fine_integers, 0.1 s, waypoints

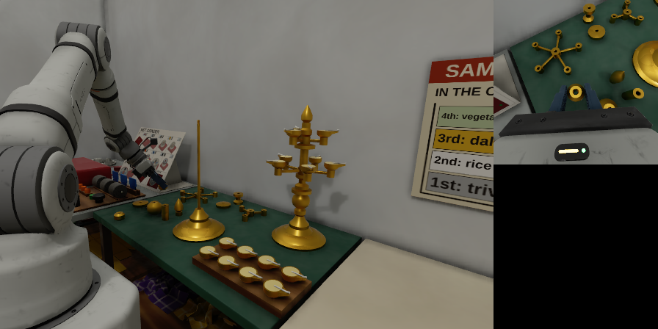R 560 400 88, 56 -32 -77, -50 -87 0, 33. Camera -26 -439 369, 78 59 -20, 61 -79 3
56008,40001,8777,27025,-7210,9836,3315

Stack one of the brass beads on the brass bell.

54504,33907,17086,27017,-7168,9830,2053
